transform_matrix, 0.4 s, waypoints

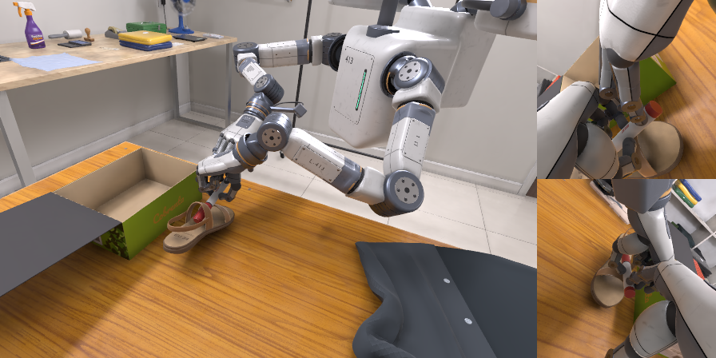R 435 91 97, 17 13 -98, 74 63 22, 96, tips 15 -12 123, 21 103 125, 5 105 125, -13 107 122, -28 104 102. L 509 154 75, 15 3 -99, -75 65 -9, 5, tips 18 -32 107, 19 -59 109, 6 -45 62, -10 -43 56, -22 -41 51. Camera 633 733 492, -34 -78 -52, -93 35 8
right matrix: -0.644 0.745 0.174 0.435 0.765 0.631 0.131 0.091 -0.012 0.218 -0.976 0.097; gripper: 0.096; thumb: 0.015 -0.012 0.123; index: 0.021 0.103 0.125; middle: 0.005 0.105 0.125; ring: -0.013 0.107 0.122; little: -0.028 0.104 0.102
left matrix: -0.640 -0.754 0.148 0.509 -0.758 0.651 0.033 0.154 -0.121 -0.091 -0.988 0.075; gripper: 0.005; thumb: 0.018 -0.032 0.107; index: 0.019 -0.059 0.109; middle: 0.006 -0.045 0.062; ring: -0.010 -0.043 0.056; little: -0.022 -0.041 0.051

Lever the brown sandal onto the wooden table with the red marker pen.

right matrix: -0.647 0.744 0.168 0.436 0.763 0.634 0.128 0.092 -0.012 0.211 -0.977 0.080; gripper: 0.085; index: 0.020 0.093 0.127; middle: 0.006 0.105 0.125
left matrix: -0.645 -0.750 0.147 0.510 -0.754 0.655 0.035 0.154 -0.123 -0.089 -0.988 0.060; gripper: 0.000; thumb: 0.018 -0.041 0.102; index: 0.021 -0.047 0.102; middle: 0.006 -0.044 0.063; ring: -0.010 -0.043 0.055; little: -0.021 -0.040 0.052
